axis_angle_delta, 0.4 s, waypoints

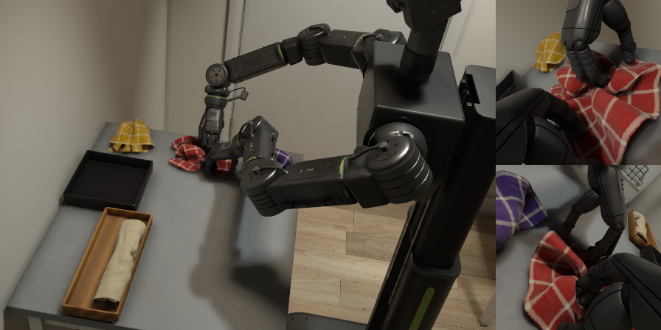R 472 -315 15, -5 2 -100, 0 100 2, 28, tips 13 19 104, 18 59 105, 3 59 105, -11 60 102, -23 62 92. L 434 -218 17, 1 -5 -100, -98 20 -2, 32, tips 13 -17 105, 17 -62 105, 3 -62 105, -11 -62 102, -23 -64 92. Base. Camera 286 1093 1111, 5 -78 -63, -98 -15 11

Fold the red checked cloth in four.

right position: 0.0 0.0 -0.2; gripper: 2.9; thumb: 0.0 0.0 0.0; middle: 0.0 0.1 0.1; ring: 0.0 0.1 0.0; little: 0.0 0.1 0.0
left position: 0.0 0.0 -0.5; gripper: 3.2; thumb: 0.0 0.0 0.0; index: 0.0 0.0 0.0; middle: 0.0 -0.1 0.0; ring: 0.0 -0.1 0.0; little: 0.0 -0.1 0.0
